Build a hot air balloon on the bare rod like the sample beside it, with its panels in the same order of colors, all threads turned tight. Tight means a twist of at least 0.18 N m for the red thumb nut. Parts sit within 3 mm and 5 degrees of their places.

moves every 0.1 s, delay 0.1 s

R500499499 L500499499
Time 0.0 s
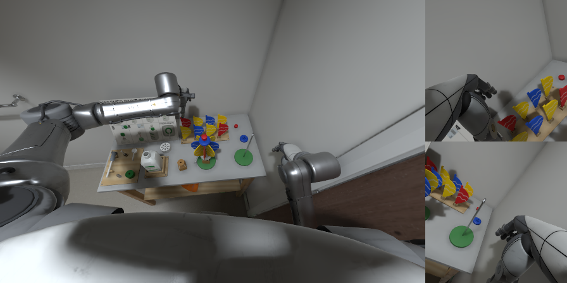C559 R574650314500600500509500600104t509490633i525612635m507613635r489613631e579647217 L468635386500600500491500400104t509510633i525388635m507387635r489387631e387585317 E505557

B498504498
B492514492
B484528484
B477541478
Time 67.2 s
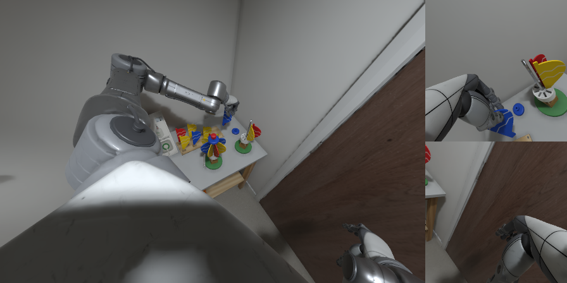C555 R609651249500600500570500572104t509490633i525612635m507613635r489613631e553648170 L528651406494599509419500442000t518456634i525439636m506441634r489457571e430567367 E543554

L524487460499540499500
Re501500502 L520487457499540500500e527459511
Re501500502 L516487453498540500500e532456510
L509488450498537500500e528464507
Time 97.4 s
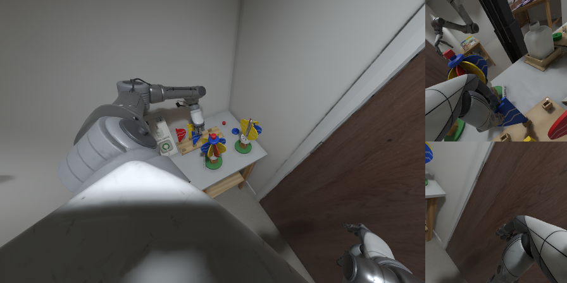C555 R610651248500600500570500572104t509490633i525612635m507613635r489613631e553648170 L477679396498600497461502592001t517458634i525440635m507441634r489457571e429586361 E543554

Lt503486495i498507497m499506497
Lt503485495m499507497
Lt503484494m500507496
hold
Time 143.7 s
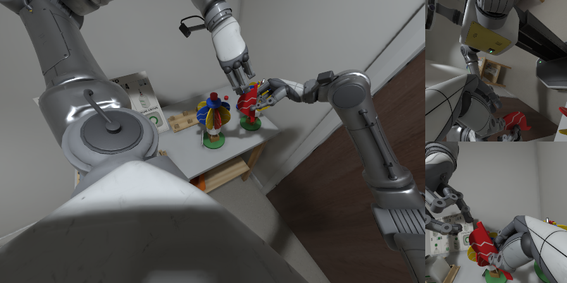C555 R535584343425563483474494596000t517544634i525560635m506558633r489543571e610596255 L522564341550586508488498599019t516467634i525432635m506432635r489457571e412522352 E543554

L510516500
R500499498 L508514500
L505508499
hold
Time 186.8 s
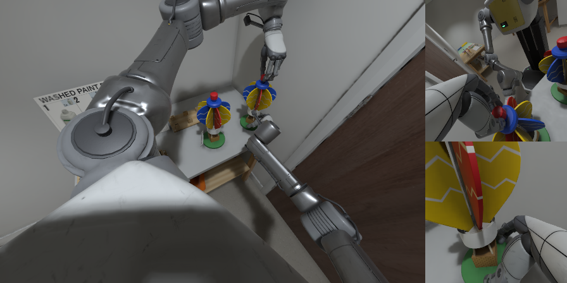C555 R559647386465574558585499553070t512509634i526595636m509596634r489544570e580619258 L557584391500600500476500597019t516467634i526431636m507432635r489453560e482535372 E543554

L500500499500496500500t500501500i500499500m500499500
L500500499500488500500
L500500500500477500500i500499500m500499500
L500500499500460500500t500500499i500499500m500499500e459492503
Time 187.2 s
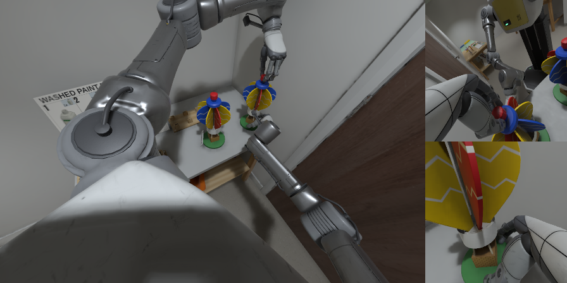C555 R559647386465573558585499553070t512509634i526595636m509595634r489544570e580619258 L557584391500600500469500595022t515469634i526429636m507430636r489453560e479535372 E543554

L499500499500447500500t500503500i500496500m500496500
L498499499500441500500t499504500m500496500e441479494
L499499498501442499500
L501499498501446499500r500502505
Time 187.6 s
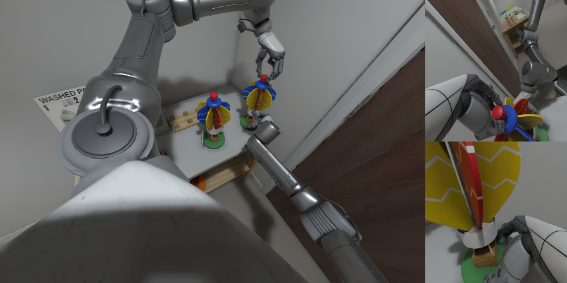C555 R559647385465574558585499553070t512509634i526595636m509596635r489544570e580619258 L557584391498600500417498555028t515471634i526426636m507427635r489453560e460530372 E543554

L501500498500451498500i499500500r500503507
L501500499500453498500r500503507
L500501498501454499500r500501506
L501500498501453499500
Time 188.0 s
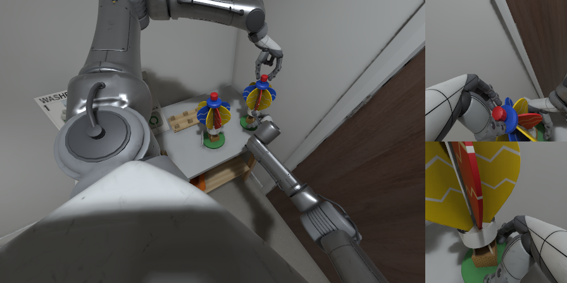C555 R559647386465573558585499553070t512509634i526595636m509596635r489544570e580619258 L557584391499600499401498487031t515473634i526426636m507426636r489456567e448522369 E543554

L502501498501448500500r500500503
L502501499501443500500e526497504
L502500500501440500500
L502499500502440500500e548493503
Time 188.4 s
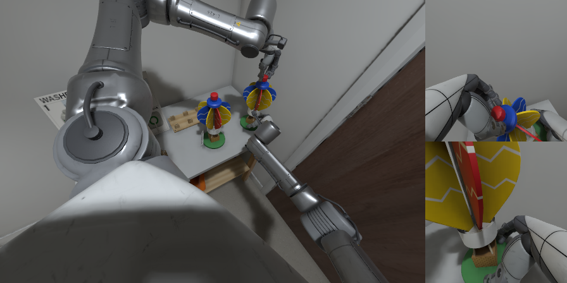C555 R559647386465574558585499553070t512509634i526595636m509596635r489544570e581619258 L557584390499600499434499425031t515473634i525426636m507426636r489456571e451521369 E543554

L502499500502440501500
L501500501501440502500e560493497
L501499500501445502500
L501499500501454502500
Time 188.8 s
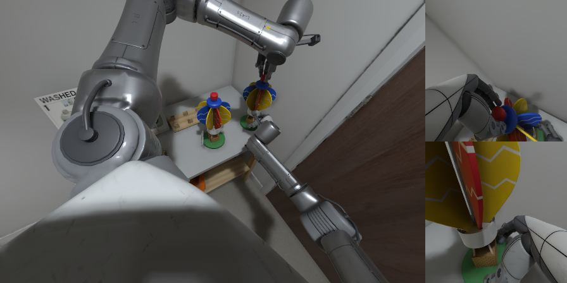C555 R559647386465573558585499553070t512509634i526595636m509596635r489544570e580619258 L557584391501600499512499401031t515473634i525426636m507426636r489456571e471518369 E543554

L501499499501472502500
L500500499500488501500
hold
hold
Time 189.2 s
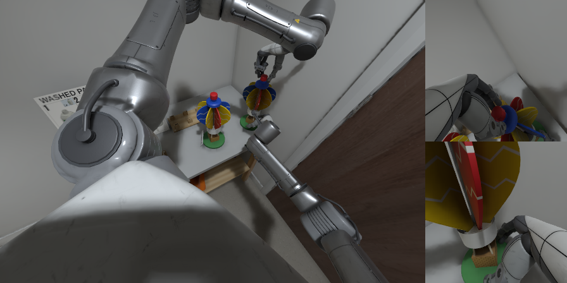C555 R559647386464573558585499553070t512509634i526595636m510595635r489544570e580619258 L557584391500600500553500415031t515473634i525426636m507426636r489456571e482518368 E543554

hold
hold
Lt501496500i500505500m500504500
Lt501495500i500506500m500506500
Lt501495500i500506500
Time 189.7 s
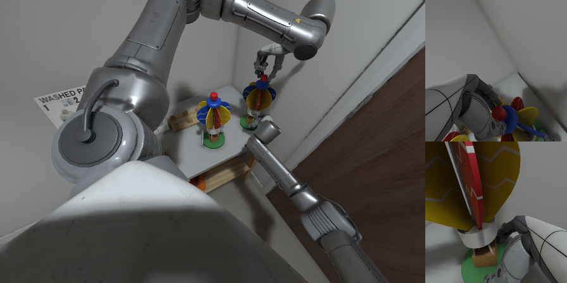C555 R559647386464573558585499553070t512509634i526595636m510596635r489544570e580619258 L557584391500600500553500416030t515472634i525427636m507427636r489456571e483518368 E543554

Lt501496500i500507500m500501500
Lt500499500i500503499m500502499
Lt500494498i499504498m499504498r500500499
Lt501488496i499506497m499507497r500500497
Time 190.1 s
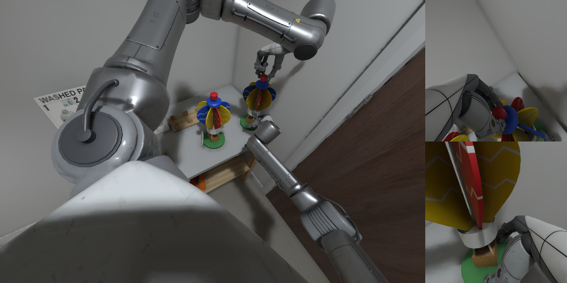C555 R559647386465574558585499553070t512509634i526595636m510596635r489544570e580619258 L557584391500600500553500416022t515469635i526431637m507430636r489456571e483518368 E543554

Lt501488497i499507498
Lt501489497r500500497
L501499500t501489497i499507498m500507498r500500497
L501499501500503500500t501488497i499508498r500500497
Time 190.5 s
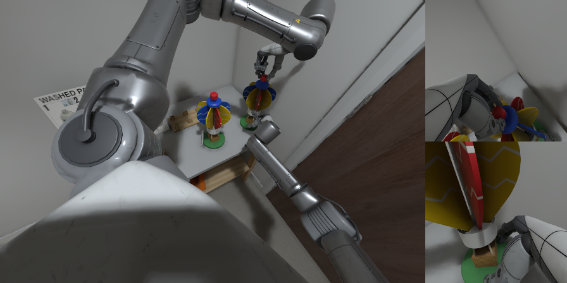C555 R559647386465574558585499553070t512509634i526595636m510596635r489544570e580619258 L557584391500600500553500415020t516468634i526431635m506431635r489456568e483518368 E543554

L501500500500506500500t501488497r500500497
L500500500500518500500t501487497r500499497
L500500500500535500500t501487496r500499497e469499504
L500500500500549500500t501487496r500499497
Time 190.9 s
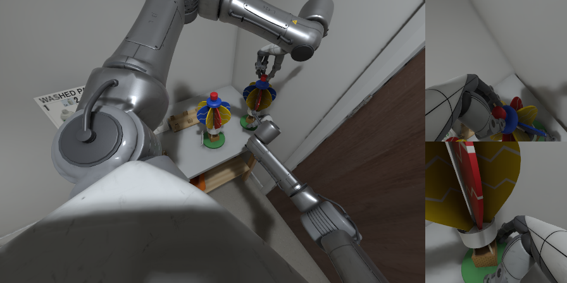C555 R559647386465574558585499553070t512509634i526595636m509596635r489544570e580619258 L557584391500600500548500412020t516468634i526432636m507432635r489456565e480518368 E543554

L500500500500554500500t501486496
L500500500500555499500t501486496r500499498e448506501
L500500500499556499500t501486497
L500500500499555499500t500487497r500498499
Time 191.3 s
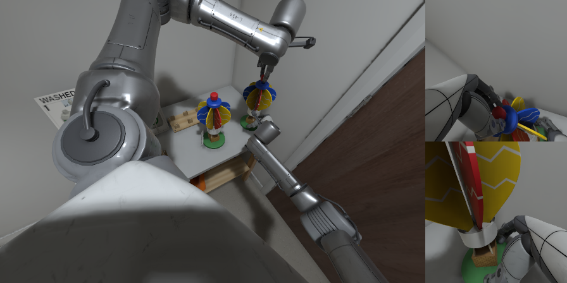C555 R559647386465574558585499553070t512509634i526595636m510596635r489544570e580619258 L557584391499600500483500401020t516468634i526432636m507432635r489455561e462520370 E543554

L500500500499555499500t500487496
L500500500499553499500t500486496e477501496
L500500501499550499500t500486496
L500500501499546499500t500487496
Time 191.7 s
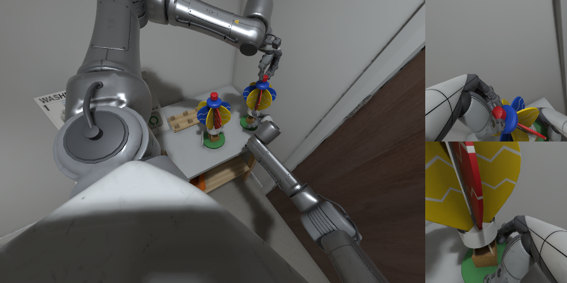C555 R559647386465574558585499553070t512509634i526595636m509596634r489544570e581619258 L557584391498600500414499450019t516468634i526432636m507432635r489453560e448521368 E543554

L500500501499545499500t500487496e509513506
L501499501499545500500t500487496
L501500501499549500500t500487496
L501499500499552500500t500487496i498509497
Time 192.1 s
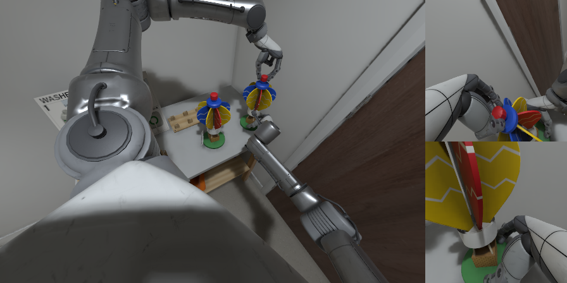C555 R559647386465573558585499553070t512509634i526595636m510596635r489544570e580619258 L557584391499600501401499512019t516467634i526432636m507432635r489453560e450525370 E543554

L501499500499555500500t500487496
L501499500499555501500t500487496
L501499500499552501500t500488497e560513501
L501499499499546502500t500488497
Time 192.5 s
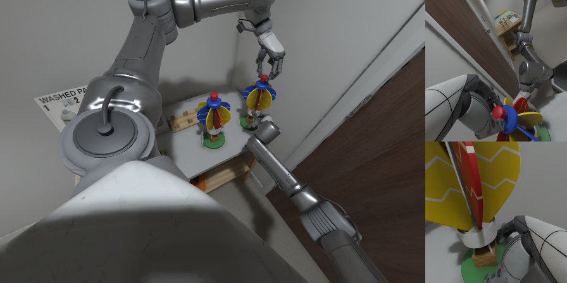C555 R559647386465574558585499553070t512509634i526595636m510596635r489544570e580619258 L557584392501600501435499576019t516467634i526431636m507432635r489453560e466534373 E543554

L501499499499531502500t500488497e543500495
L501499499499514502500t500487496
Lt500487496
Lt500488497i499508498m500505498
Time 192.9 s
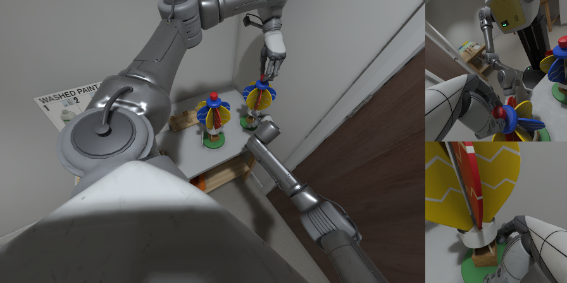C555 R559647386465573558585499553070t512509634i526595636m510596635r489544570e580619258 L557584391500600500475500597019t516468634i526432635m507432635r489453560e481535372 E543554

L500499500t499491498i499506499m500503499
L500499500500500500500t499491498
Lt499494499i499504499m500502499
Lt500499499i500501499m500501499
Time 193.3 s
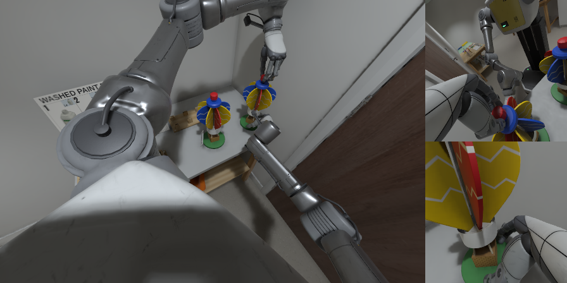C555 R559647386465573558585499553070t512509634i526595636m510596635r489544570e580619258 L557584391500600500475500597020t516468634i526431636m507432636r489453560e482535372 E543554

L500500499500497500500t500501500i500500499m500500499
L500500499500489500500
L500500500500477500500t500501500i500499500m500499500
L500500500500460500500m500499500e458492502
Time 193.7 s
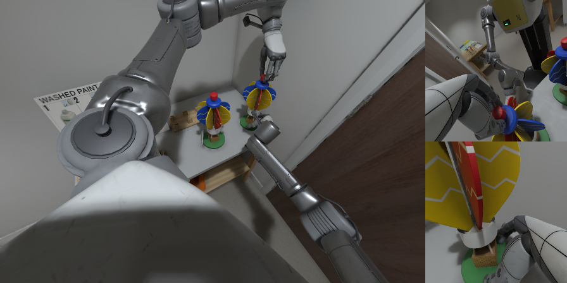C555 R559647386464573558585499553070t512509634i526595636m510596635r489544570e580619258 L557584391500600500472500596022t515469634i526430635m507431635r489453560e479534372 E543554

L499500499500446500500t500503499i500496500m500496500
L499499499500440500500t500503500i500495500m500496500
L499500499500441499500t500502500m500497500e451477491
L501500499501447498500i500498500r500502504
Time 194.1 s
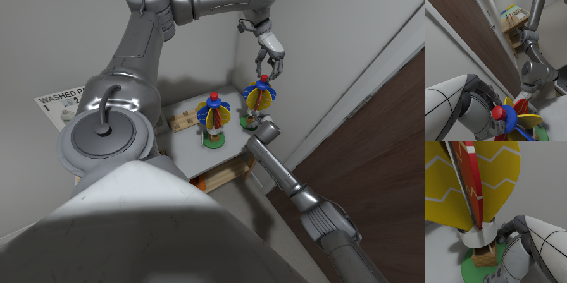C555 R559647386465574558585499553070t512509634i526595636m510596635r489544570e580619258 L557584391498600500417498555028t515472634i526427635m507427635r489453560e460530372 E543554

L501500498501451498500i500501500r500501505
L501500498501453499500r500501506
L501500498500454499500r500501506
L501500498501453499500r500501505e499501500
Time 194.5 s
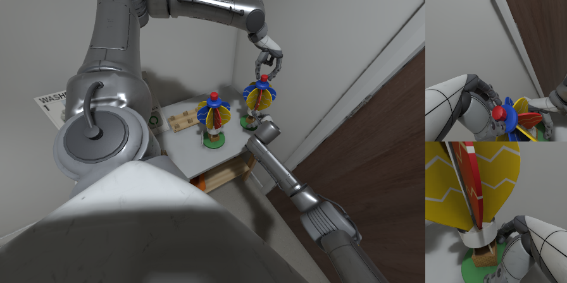C555 R559647386465573558585499553070t512509634i526595636m510596635r489544570e580619258 L556584391498600500401498487030t515472634i526426636m507426635r489454565e448521368 E543554

L502500498501449499500r500502504
L502501499501443500500t500501500
L502500500501440500500
L502500500502440500500r500500501
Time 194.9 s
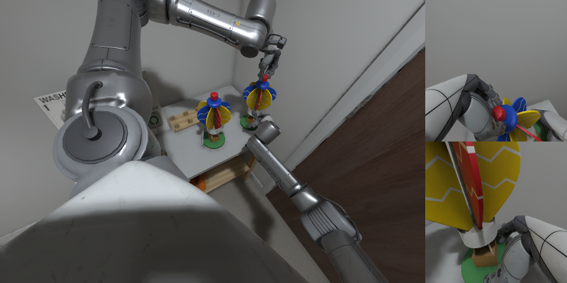C555 R559647386465574558585499553070t512509634i526595636m510596635r489544570e581619258 L557584391499600499434499425030t515472634i526426636m507426635r489456571e451521369 E543554

L502499500502440501500
L502499500501440501500e561491497
L502499499501445502500
L501499499501454502500e548494493
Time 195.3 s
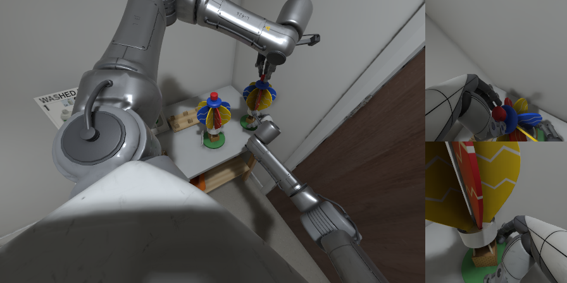C555 R559647386465573558585499553070t512509634i526595636m510596635r489544570e580619258 L557584391501600499502499400031t515473634i526426636m507426635r489456571e471519370 E543554

L501500499501472502500
L500499500501488501500
hold
L500500500
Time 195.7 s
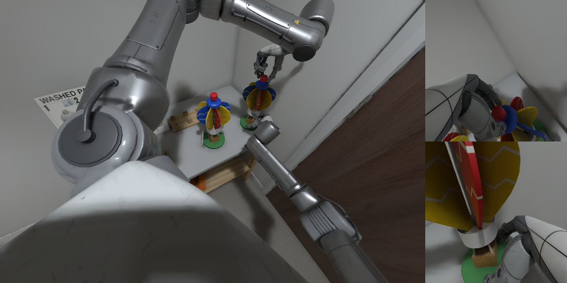C555 R559647386465573558585499553070t512509634i526595636m510596635r489544570e580619258 L557584391500600500553500415031t515473634i526426636m507426635r489456571e483518368 E543554

Lt500499500i500502500m500501500
Lt501496500i500505500m500505500
Li500505500
Lt501496500i500506500m500505500
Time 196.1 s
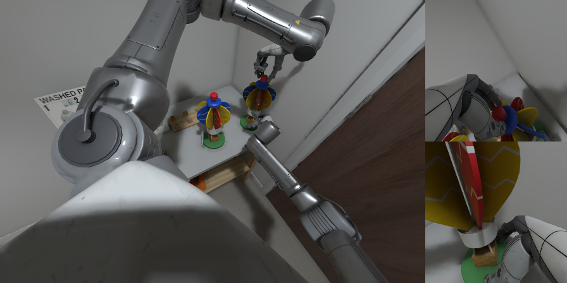C555 R559647386464573558585499553070t512509634i526595636m510596635r489544570e580619258 L557584391500600500554500416028t515472634i526428636m507427635r489456571e483518368 E543554

Lt500497501i500506500m500499500
Lt500497501i499501500m500499500
Lt500498499i499502499m500503499
Lt500493497i499505498m500506498r500500497
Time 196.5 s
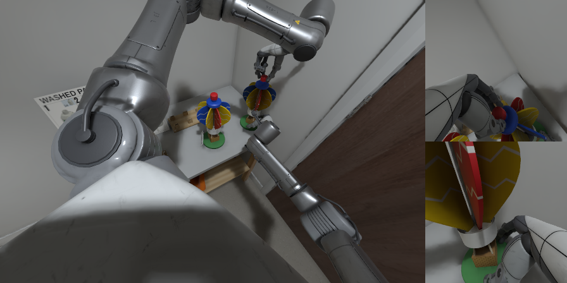C555 R559647386465574558585499553070t512509634i526595636m510596635r489544570e580619258 L557584391500600501553500416022t515469635i526432636m507429636r489456571e483518368 E543554

Lt500494497
Lt500493498r500500497
L500499500500501500500t500492498r500500497
L501499500500504500500t500492498r500500497
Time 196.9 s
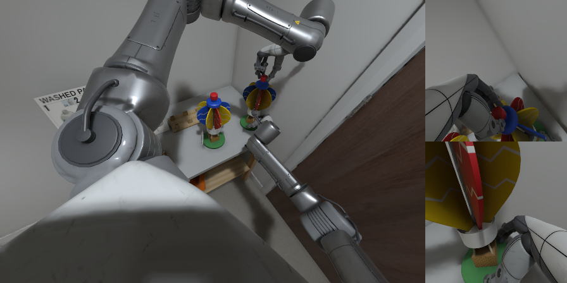C555 R559647386465574558585499553070t512509634i526595636m510596635r489544570e580619258 L557584391500600501553500415020t516468633i526433635m507431635r489456569e483518367 E543554

L501499500500510500500t500491498i499506499m500505499r500500497
L500499500499527500500t500490498r500499497
L500500500499544500500t500490497i499506498r500499497e459502505
L499500500500553500500t500489497m500506498r500499497
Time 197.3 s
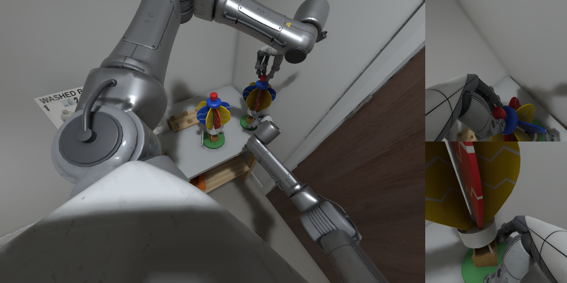C555 R559647386465573558585499553070t512509634i526595636m510596635r489544570e580619258 L557584391499600500530500405020t515468634i526433636m507431635r489456564e478518368 E543554

L499500499500555499500t501488497i499506498r500499497e448505502
L499500500499555499500t501486496
L499500500499555499500t501487496i498507498r500499498
L499499500499555499500t501487497m499507498r500499499e462505496
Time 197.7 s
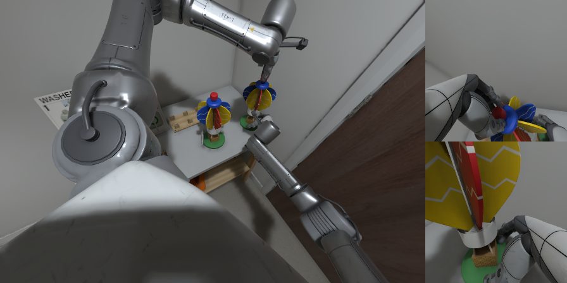C555 R559647386465574558585499553070t512509634i526595636m510596635r489544570e580619258 L557584391499600500464500407019t516468634i526433635m507431635r489455561e459520370 E543554

L499500500499554499500t501487497
L499499501499551499500t500487497
L499500502499548499500t500487496m500507497
L500500502499546500500t500488496
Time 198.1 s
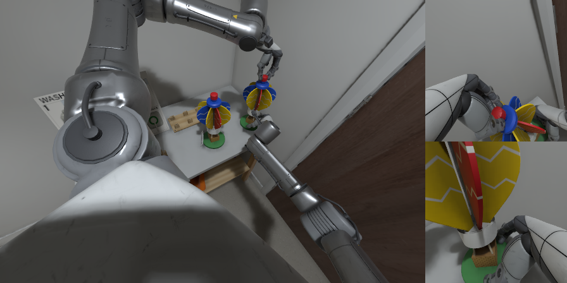C555 R559647386464573558585499553070t512509634i526595636m510596635r489544570e580619258 L557584391499600500410499457019t516467634i525433636m506431636r489454560e447521368 E543554

L500500502499545500500t500488496e513517508
L500499502499547500500t500488497
L500499502499550500500t500487497
L501499501499553500500t500488497
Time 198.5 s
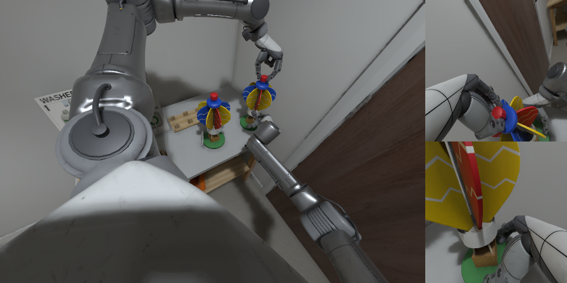C555 R559647386465573558585499553070t512509634i526595636m510596635r489544570e580619259 L556585391499600501402499520019t516467634i526433636m506431635r489454560e451526371 E543554

L501499501499555500500t500488496
L502499501499554501500t500488496e561515503
L502499501499549501500t500488496
L502499500499540501500t499489497e552502495
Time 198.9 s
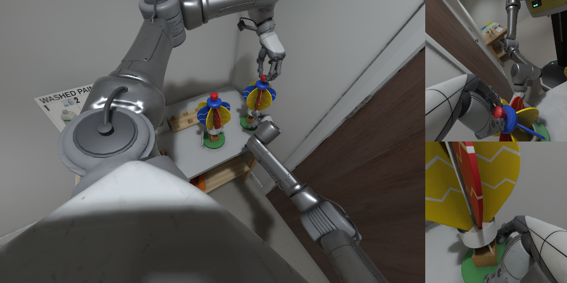C555 R559647386465573558585499553070t512509634i526595636m510596635r489544570e580619258 L557585392501600501442500582019t516467634i526432636m506431635r489454560e469535373 E543554

L501499500499523501500t499489497
Lt499489497
Lt499488497
Lt499488497
